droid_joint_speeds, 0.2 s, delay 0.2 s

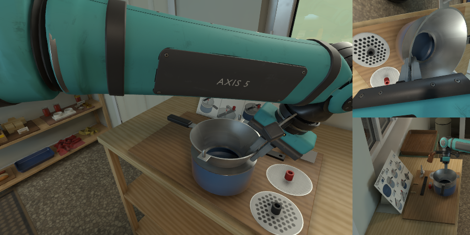R joints 13 15 88 22 94 -39, 751 -67 124, -18 41 -89, -37 81 45, 4. Camera 459 -291 424, 35 79 -49, 89 -44 -7

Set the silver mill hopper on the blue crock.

[-0.02, -0.02, 0.02, -0.05, -0.05, 0.01, 0.77]
